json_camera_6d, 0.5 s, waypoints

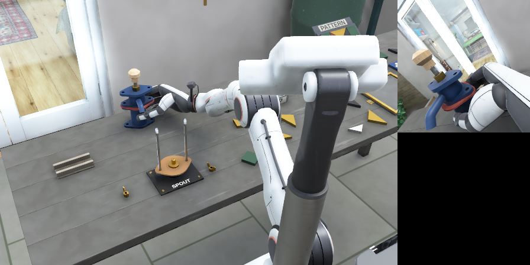R -219 -83 1529, -89 46 -4, -35 -63 70, 50, tips 19 30 176, 29 100 178, 6 101 178, -18 98 173, -39 97 155. Base. Camera 944, 0 -78 -62
{"arm": {"position": [-0.219, -0.083, 1.529], "rotation": [-0.293, -0.631, -0.718, -0.351, -0.628, 0.695], "gripper": 0.050, "thumb": [0.019, 0.030, 0.176], "index": [0.029, 0.100, 0.178], "middle": [0.006, 0.101, 0.178], "ring": [-0.018, 0.098, 0.173], "little": [-0.039, 0.097, 0.155]}, "base": [0.000, 0.000, 0.000]}

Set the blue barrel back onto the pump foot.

{"arm": {"position": [-0.219, -0.105, 1.511], "rotation": [-0.292, -0.635, -0.715, -0.347, -0.627, 0.698], "gripper": 0.035, "thumb": [0.025, 0.071, 0.163], "index": [0.029, 0.076, 0.171], "middle": [0.006, 0.087, 0.174], "ring": [-0.017, 0.091, 0.172], "little": [-0.039, 0.097, 0.155]}, "base": [0.000, 0.000, -0.001]}
